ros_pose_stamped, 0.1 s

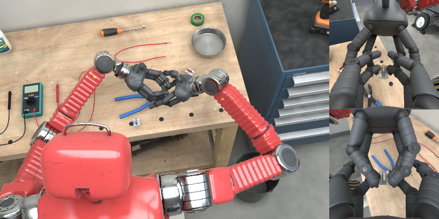R 465 -202 1034, 32 75 -58, 92 -39 1, 121, tips 18 -71 148, 18 67 147, -18 18 146, -18 -17 146. L 460 -214 1051, -33 -81 -49, -93 38 0, 13, tips 18 15 147, 18 -14 146, -18 -15 147, -18 14 147. Camera -255 -177 2243, 47 -2 -88, -14 -99 -5
right_pose: {position: {x: 0.4654, y: -0.2024, z: 1.0340}, orientation: {x: -0.740, y: -0.495, z: -0.381, w: 0.250}}
right_gripper: {position: 0.1214}
right_thumb: {thumb_x: 0.0184, thumb_y: -0.0707, thumb_z: 0.1477}
right_index: {index_x: 0.0184, index_y: 0.0667, index_z: 0.1466}
right_middle: {middle_x: -0.0184, middle_y: 0.0175, middle_z: 0.1461}
right_ring: {ring_x: -0.0184, ring_y: -0.0170, ring_z: 0.1460}
left_pose: {position: {x: 0.4600, y: -0.2141, z: 1.0514}, orientation: {x: 0.483, y: -0.716, z: 0.282, w: 0.417}}
left_gripper: {position: 0.0126}
left_thumb: {thumb_x: 0.0184, thumb_y: 0.0146, thumb_z: 0.1465}
left_index: {index_x: 0.0184, index_y: -0.0140, index_z: 0.1464}
left_middle: {middle_x: -0.0184, middle_y: -0.0150, middle_z: 0.1468}
left_ring: {ring_x: -0.0184, ring_y: 0.0144, ring_z: 0.1465}

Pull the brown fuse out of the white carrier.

right_pose: {position: {x: 0.4652, y: -0.2022, z: 1.0344}, orientation: {x: -0.740, y: -0.495, z: -0.381, w: 0.250}}
right_index: {index_x: 0.0184, index_y: 0.0662, index_z: 0.1472}
right_middle: {middle_x: -0.0184, middle_y: 0.0004, middle_z: 0.1389}
right_ring: {ring_x: -0.0184, ring_y: 0.0000, ring_z: 0.1388}
left_pose: {position: {x: 0.4600, y: -0.2131, z: 1.0486}, orientation: {x: 0.483, y: -0.717, z: 0.282, w: 0.417}}
left_thumb: {thumb_x: 0.0184, thumb_y: 0.0140, thumb_z: 0.1463}
left_index: {index_x: 0.0184, index_y: -0.0149, index_z: 0.1465}
left_middle: {middle_x: -0.0184, middle_y: -0.0150, middle_z: 0.1461}
left_ring: {ring_x: -0.0184, ring_y: 0.0143, ring_z: 0.1466}
